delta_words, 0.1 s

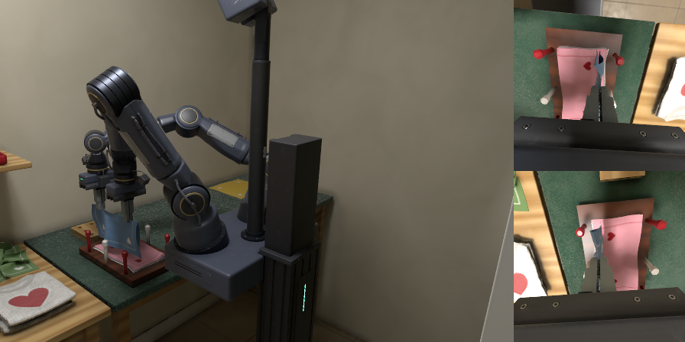R -515 486 1230, 0 100 0, 63 0 78, 2. L -390 486 1132, 1 100 0, -63 0 -78, 2. Base. Camera 680, 1 27 96, 100 -4 0

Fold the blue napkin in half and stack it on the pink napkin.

R left 6 down 18 near 7 tipaway 0 close 1 L left 6 down 17 near 8 tipaway 0 close 2 B500500500
